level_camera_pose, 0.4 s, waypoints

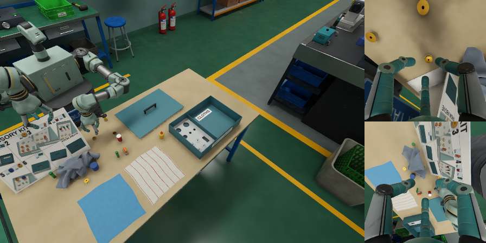R -606 682 545, 0 100 0, 11 0 99, 50, tips 0 -33 147, 29 17 147, -29 17 147. L -515 981 725, -4 100 -3, 69 0 -72, 48, tips 0 32 146, 28 -16 146, -27 -16 146. Base. Camera 1062, 4 77 64, 100 -5 0
R348670386500600500511500599050t500500500i500500500m500500500 L371745431496600497569500428048t500500500i500500500m500500500 B500500500

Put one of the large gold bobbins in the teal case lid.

L371751430497600498528499404048
